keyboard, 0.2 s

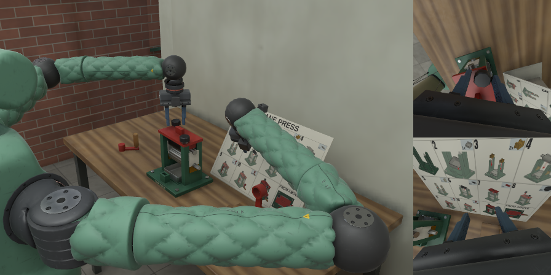R 155 580 1137, 29 82 49, 86 1 -52, 58. L -118 580 1382, -1 100 0, 99 1 14, 47. Base. Camera 784, 0 42 91, 100 0 0

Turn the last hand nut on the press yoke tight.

L> q24
